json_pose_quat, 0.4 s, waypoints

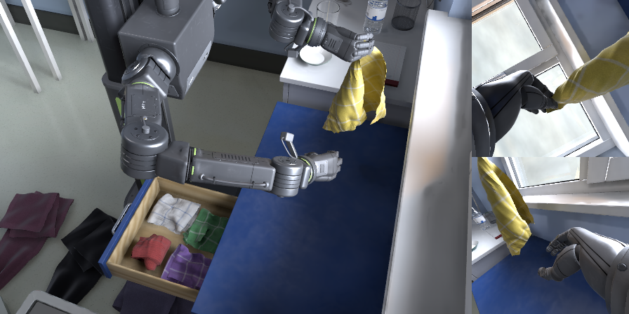R 542 -252 350, -23 73 -64, 95 31 0, 34, tips 12 16 104, 17 63 105, 4 63 105, -11 63 102, -23 65 91. L 592 -69 543, 68 67 -31, -70 71 0, 0, tips 12 -36 105, 17 -44 106, 2 -40 107, -10 -38 102, -23 -40 91. Base. Camera 606 -992 1217, -23 60 -77, 95 32 -3
{"right": {"position": [0.542, -0.252, 0.350], "rotation": [0.340, -0.534, -0.733, -0.248], "gripper": 0.034, "thumb": [0.012, 0.016, 0.104], "index": [0.017, 0.063, 0.105], "middle": [0.004, 0.063, 0.105], "ring": [-0.011, 0.063, 0.102], "little": [-0.023, 0.065, 0.091]}, "left": {"position": [0.592, -0.069, 0.543], "rotation": [0.543, -0.307, 0.750, 0.223], "gripper": 0.000, "thumb": [0.012, -0.036, 0.105], "index": [0.017, -0.044, 0.106], "middle": [0.002, -0.040, 0.107], "ring": [-0.010, -0.038, 0.102], "little": [-0.023, -0.040, 0.091]}, "base": [0.000, 0.000, 0.000]}

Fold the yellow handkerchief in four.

{"right": {"position": [0.542, -0.252, 0.351], "gripper": 0.035, "thumb": [0.012, 0.016, 0.105], "middle": [0.004, 0.062, 0.105], "ring": [-0.010, 0.062, 0.102]}, "left": {"position": [0.595, -0.067, 0.544], "rotation": [0.528, -0.360, 0.724, 0.259], "thumb": [0.015, -0.061, 0.095], "index": [0.016, -0.029, 0.100], "middle": [0.004, -0.032, 0.102]}}
